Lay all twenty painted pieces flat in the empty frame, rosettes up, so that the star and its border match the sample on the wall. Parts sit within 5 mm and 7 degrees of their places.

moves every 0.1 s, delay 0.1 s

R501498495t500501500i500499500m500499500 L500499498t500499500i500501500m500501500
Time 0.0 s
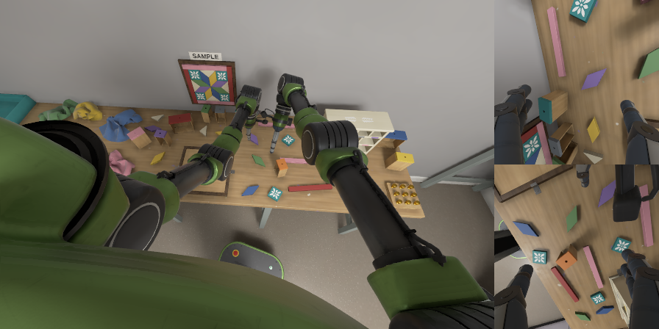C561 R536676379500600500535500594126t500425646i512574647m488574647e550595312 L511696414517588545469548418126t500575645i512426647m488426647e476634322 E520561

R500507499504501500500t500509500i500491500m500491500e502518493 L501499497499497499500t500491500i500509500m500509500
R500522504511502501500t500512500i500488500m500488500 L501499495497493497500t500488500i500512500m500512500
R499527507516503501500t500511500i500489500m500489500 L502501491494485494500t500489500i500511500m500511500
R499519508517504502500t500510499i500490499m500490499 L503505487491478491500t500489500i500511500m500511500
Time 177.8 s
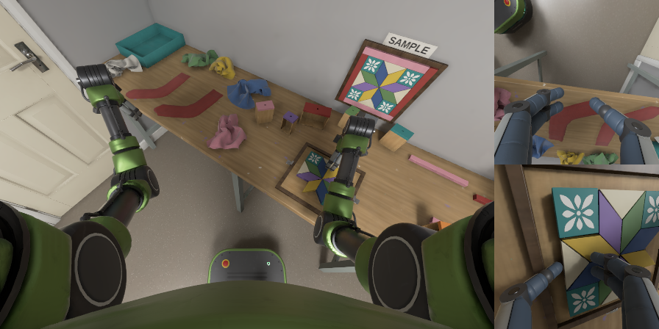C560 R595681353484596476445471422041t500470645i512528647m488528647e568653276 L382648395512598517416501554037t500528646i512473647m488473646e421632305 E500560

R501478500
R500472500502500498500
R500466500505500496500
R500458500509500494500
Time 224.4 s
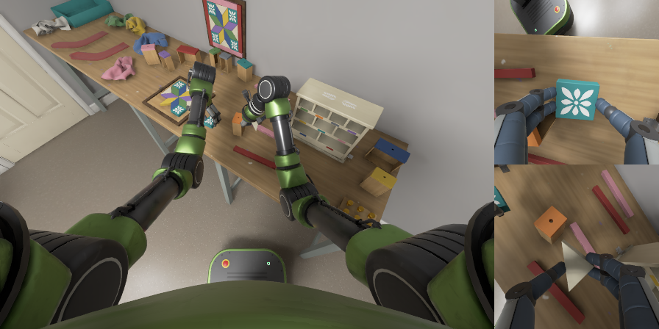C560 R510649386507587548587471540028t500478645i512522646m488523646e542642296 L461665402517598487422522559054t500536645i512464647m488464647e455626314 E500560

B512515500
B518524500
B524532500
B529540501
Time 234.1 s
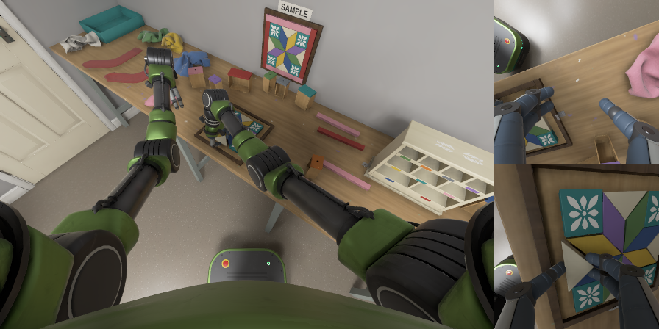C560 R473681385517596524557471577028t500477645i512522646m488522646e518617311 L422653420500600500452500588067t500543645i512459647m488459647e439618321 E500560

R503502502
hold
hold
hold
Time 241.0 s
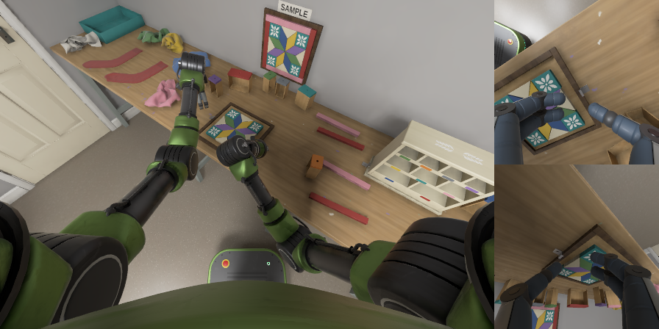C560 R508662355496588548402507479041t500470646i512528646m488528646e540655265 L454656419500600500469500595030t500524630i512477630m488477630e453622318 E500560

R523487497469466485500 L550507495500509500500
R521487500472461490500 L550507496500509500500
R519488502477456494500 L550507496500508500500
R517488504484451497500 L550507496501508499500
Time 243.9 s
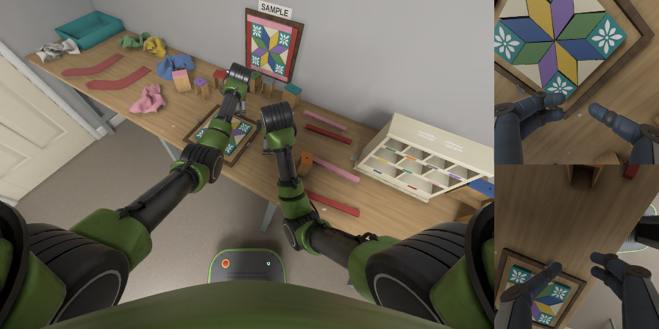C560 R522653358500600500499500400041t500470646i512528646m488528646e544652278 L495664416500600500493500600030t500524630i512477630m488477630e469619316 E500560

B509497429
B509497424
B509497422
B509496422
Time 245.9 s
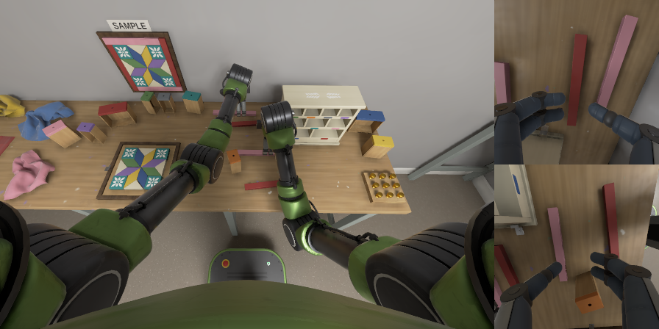C560 R522653357500600500499500400041t500470646i512528646m488528646e545652277 L495665416500600500492500600030t500524630i512477630m488477630e470620317 E500560

L504535498
L503535498
L502529498
L501521498
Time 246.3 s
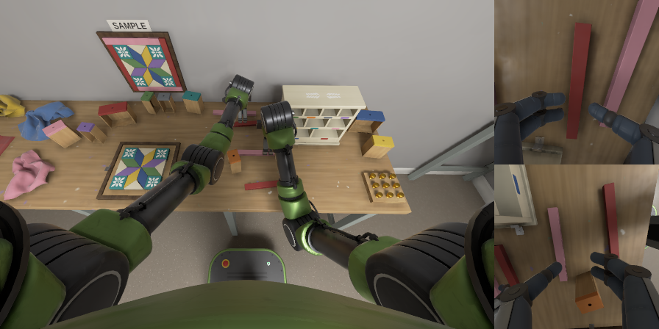C560 R522653357500600500499500400041t500470646i512528646m488528646e545652277 L497677416500600499493501600030t500524630i512477630m488477630e470620316 E500560

L500512499
L500506499
hold
hold
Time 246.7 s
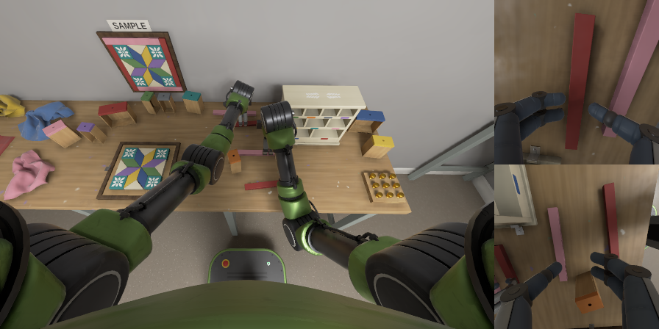C560 R522653357500600500499500400041t500470646i512528646m488528646e545652277 L497681416500600500493500600030t500524630i512477630m488477630e471620316 E500560

hold
L500503499501501500500
L500508498
L500512498
L500512498
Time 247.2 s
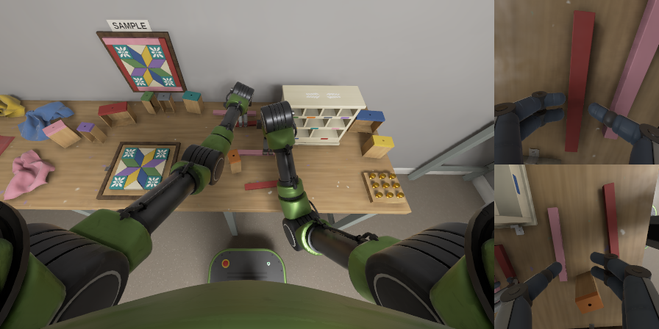C560 R522653357500600500499500400041t500470646i512528646m488528646e545652277 L497683416500600500494500600030t500524630i512477630m488477630e471620316 E500560

L500510499
L500507499
hold
hold
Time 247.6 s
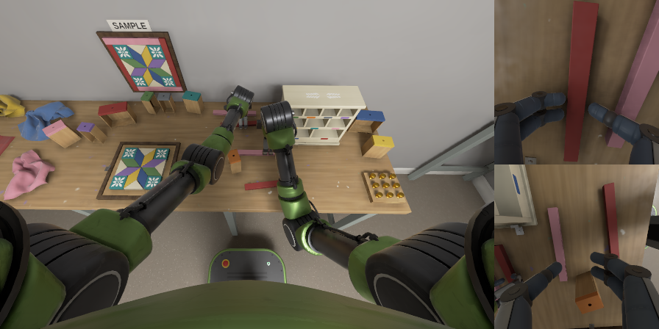C560 R522653357500600500499500400041t500470646i512528646m488528646e545652277 L497686416500600500494500600030t500524630i512477630m488477630e471620316 E500560

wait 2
L500499499
Rt500498500i500503501m500503501
Rt500487503i500513503m500514504
Rt500472503i500527503m500530504
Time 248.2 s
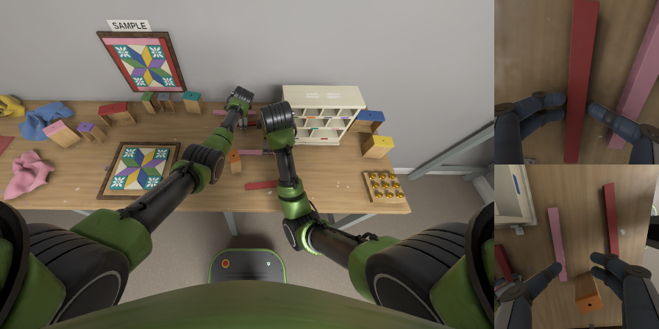C560 R522653357500600500499500400041t500470646i512528646m488528646e545652277 L497687416500600500494500600030t500524630i512477630m488477630e471620316 E500560

Rt500463500i500539500m500535501
Rt500467497m500533497
Rt500479496i500521497m500521496
Ri500510497
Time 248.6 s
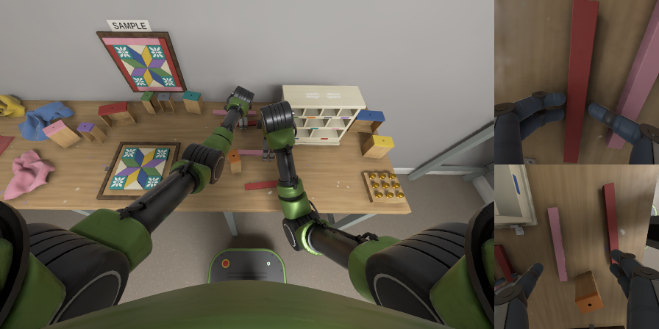C560 R522653357500600500499500400111t500435648i512564649m488563649e545652277 L497687416500600500494500600030t500524630i512477630m488477630e471620316 E500560

hold
hold
R499504503t500508500i500492500m500492500 Lt500494499i500504500m500504500
R498510507t500512500i500488500m500488500
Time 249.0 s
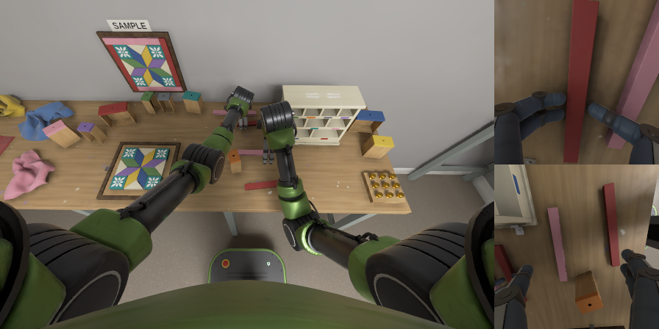C560 R522653357500600500499500400126t500425646i512573647m488573647e545652277 L497687416500600500494500600030t500524630i512477630m488477630e471620316 E500560

R497521514t500512500i500488500 Li500504501m500504501
R496531518t500511499i500489499m500490499 Lt500495500i500504500m500504500
R495543522500501500500t500511500i500489500m500490500 Lt500495500i500505500m500505500
R495549524t500511500i500488500m500489500 Li500499500m500505500
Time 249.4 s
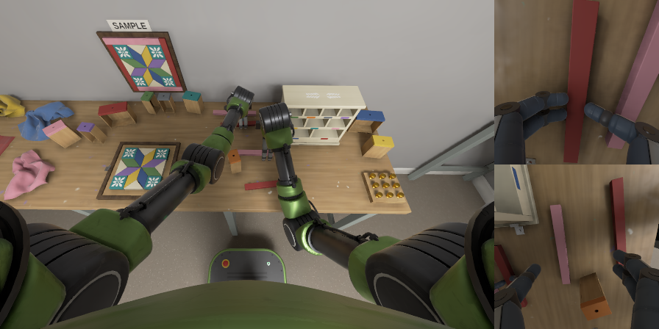C560 R521657361500600500499500400107t500437646i512561647m488562647e545652277 L497687416500600500494500600021t500519629i512481631m488481631e471620317 E500560

R495550522501501500500t500512500i500487500m500488500 Lt500499500i500501500m500500501
R496545518t500511497i500488496m500489498 Lt500498499i500502499m500502499
R497535512t500511493i500488491m500489494 Lt500498498i500503499m500503498
R498524507t500513487i500487485m500488488 L499499498t500497498i500504499m500504498
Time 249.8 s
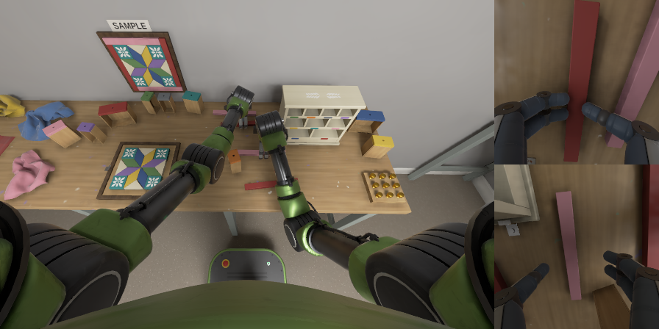C560 R519675369500600499498499400077t500452645i512545646m488547646e546652276 L497687416500600501494499600016t500515629i512482631m488482631e471620317 E500560

R499514503t500513486i500489487m500488485 L499498498t500497498
R499507501t500512490i500490492m500489489 L500497498t500496498
Rt500511495i500490497m500490494 L500496499i500504498
Rt500499499i500501499m500500499 L500494499
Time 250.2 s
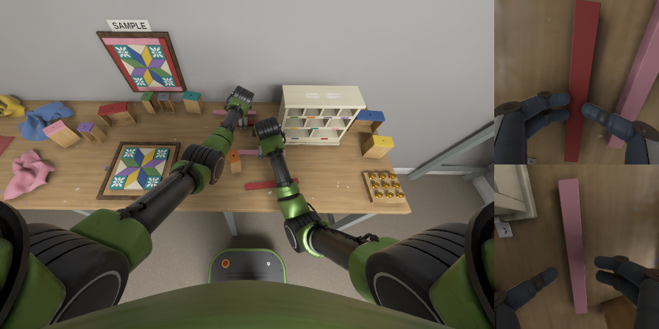C560 R519681371500600500498500400046t500468631i512530631m488531632e546652276 L497687416500600500494500600015t500515629i512483631m488483631e471620316 E500560

Rt500503498i500497499m500497499 L500491499t500494498i500505498m500505498
Rt500502500i500499500m500498500 L499488498
Rt500505499i500496500 L499483498
Rt500506498i500496499m500496499 L498479498
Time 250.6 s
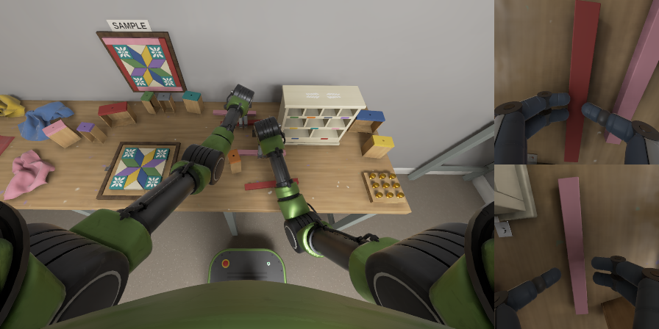C560 R519682371500600500498500400038t500472629i512526630m488527630e546652276 L497685416500600500494500600015t500515629i512483631m488483631e471620316 E500560

Rt500503500i500497500m500497500 L492475493500497500500
Rt500501500i500499500m500499500 L483475486500493500500
Rt500503500i500498500m500497500 L470478475500487500500
Rt500500501i500500501m500499500 L458481466500481500500
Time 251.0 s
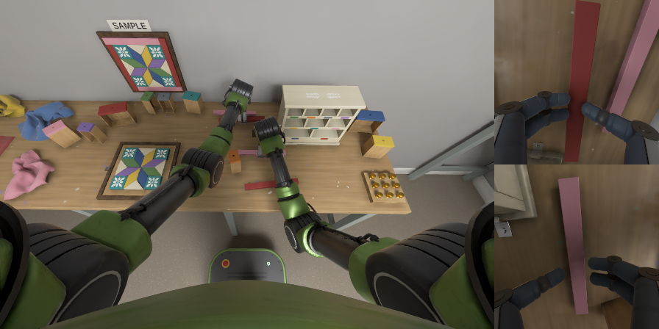C560 R519682371500600500498500400030t500477629i512523630m488524630e546652275 L495678414500600501492499600015t500515630i512483631m488483631e469623314 E500560

Rt500502499i500498499m500498499 L448486458500476500500
Rt500498501i500500501m500500501 L441489453499473500500
L437492450499471500500
Rm500500501 L436494449499469500500t500494496
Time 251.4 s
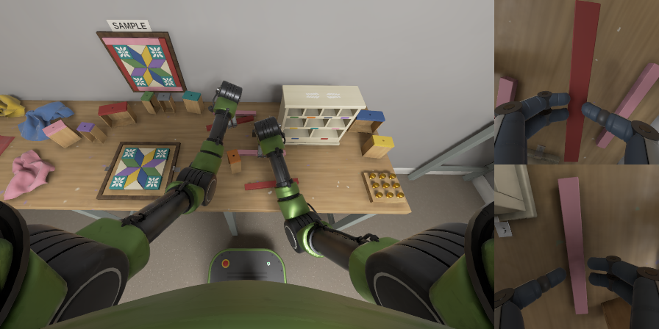C560 R519681371500600500498500400027t500478629i512522630m488523630e546652276 L482673405500600501472499596015t500515630i512483631m488483631e463636304 E500560

L436496449499468500500
L436498449499467500500
L436500449499467500500
L436501449499466500500
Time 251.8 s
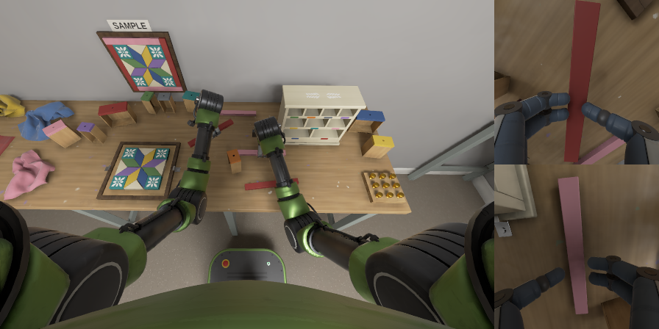C560 R519681371500600500498500400029t500476629i512522631m488523631e546652276 L459671386501600501437500578015t500515629i512483631m488483631e455645292 E500560

L436503450499465501500
L437504450499465501500
L439507452499465501500
L442509454499466500500
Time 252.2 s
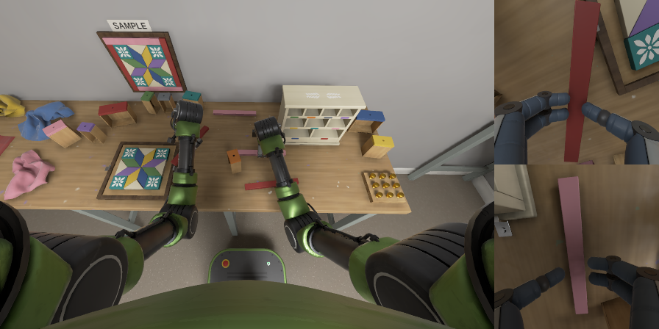C560 R519681371500600500498500400029t500476629i512522631m488523631e546652276 L438672370501600501412500548015t500515629i512483631m488483631e449651282 E500560

L448511459499469500500
L456513466499474501500
L469513475499480501500
L480513483499487501500
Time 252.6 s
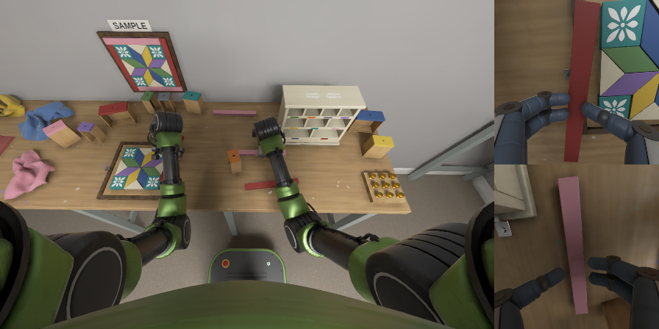C560 R519681371500600500498500400029t500476629i512522631m488523631e546652276 L420675357501600501401501514015t500515629i512483631m488483631e444654275 E500560

L490510490
hold
L499502499500499500500
L500500499
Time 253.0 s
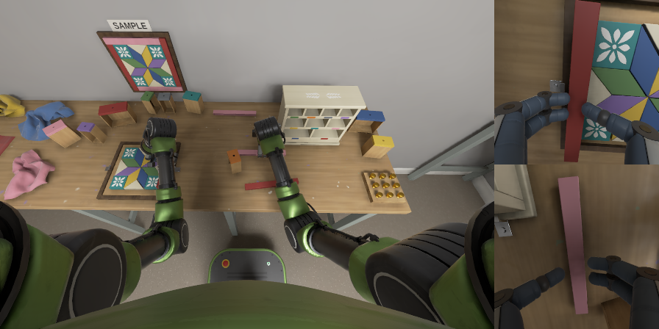C560 R519681371500600500498500400029t500476629i512522631m488523631e546652276 L415679353501600500400501503015t500515629i512483631m488483631e443654272 E500560

hold
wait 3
R502499499 L502499499
hold
hold
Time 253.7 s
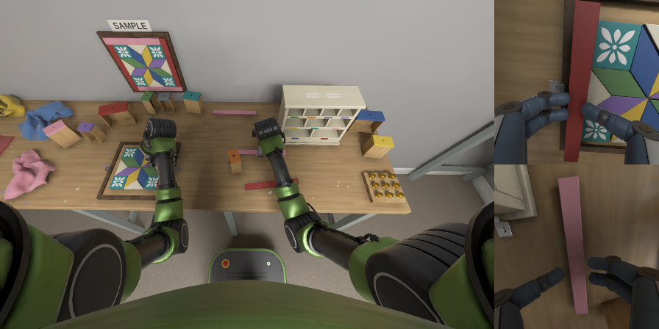C560 R519681371500600500498500400029t500476629i512522631m488523631e546652276 L415679353501600500400501502015t500515629i512483631m488483631e443654272 E500560

hold
hold
R500501499 L501500499
R500502499 L502502499499499501500
R500503499 L502504498
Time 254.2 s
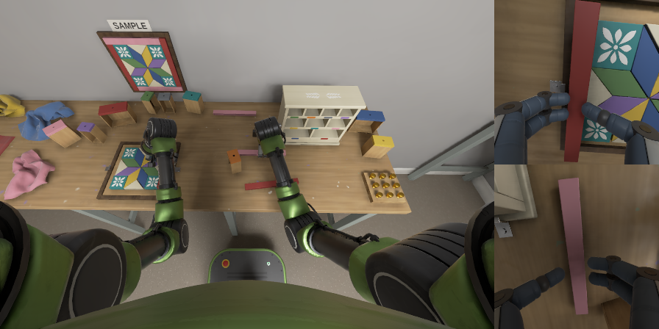C560 R519682371500600500498500400029t500476629i512522631m488523631e546652276 L415679353501600500400501502015t500515629i512483631m488483631e443655272 E500560

R500503499 L502506498
R500504499 L501507498
R500504499500500499500 L500506499
R500504499 L497503499
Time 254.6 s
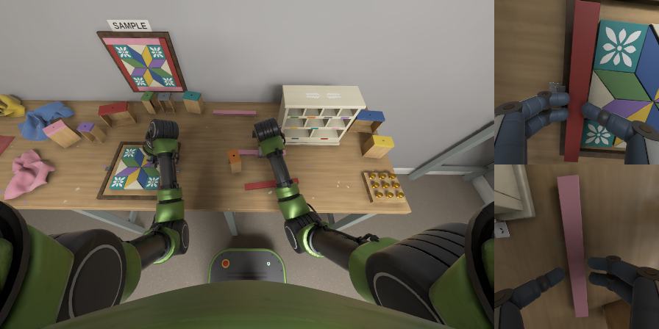C560 R519683371500600500498500400029t500476629i512522631m488523631e546653276 L416681352500600499400500502015t500515629i512483631m488483631e443655272 E500560

R500504499 L496501499
R500504499 L496500499
R500505499 L498501499
R500505499 L500503499
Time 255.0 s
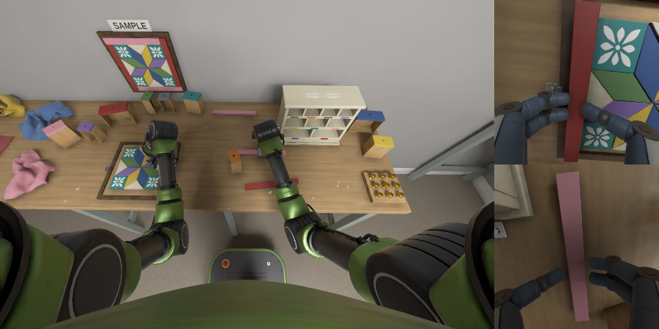C560 R519685371501600500498500400029t500476629i512522631m488523631e546653275 L414682352500600499400500502015t500515629i512483631m488483631e443655271 E500560

R500505499 L501504500
R501504499 L501504502
R501504499 L501503503
R501503499 L501502503
